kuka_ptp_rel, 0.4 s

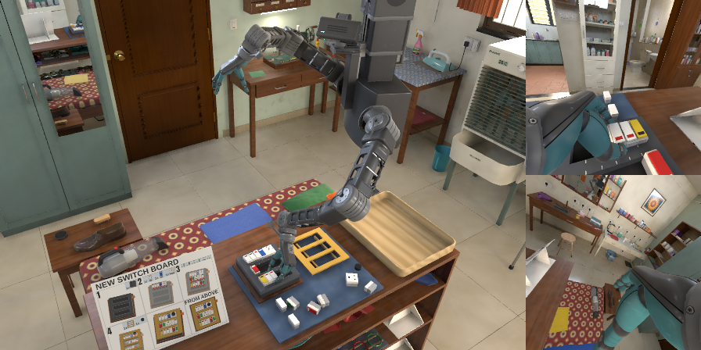R joints 123 8 -90 68 -93 88 -120, 587 39 688, 0 0 -100, 100 0 0, 96, tips 15 -12 123, 21 106 124, 4 106 125, -13 107 122. L joints 53 53 -104 93 -158 89 14, 463 444 78, 55 26 -79, 40 -92 -2, 24, tips 18 -19 124, 15 -72 125, 6 -44 63, -10 -43 56. Torso joints 540. Base. Camera 648 1582 1380, -10 -81 -58, -99 12 0

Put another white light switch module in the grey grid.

L: PTP_REL {A1 0.17, A2 0.20, A3 0.28, A4 0.21, A5 0.39, A6 0.24, A7 -0.03}
L: GRIP(11.2)
L: SET_thumb({thumb_x -2.9, thumb_y 38.5, thumb_z 13.1})
L: SET_index({index_x -6.4, index_y -38.4, index_z 14.8})
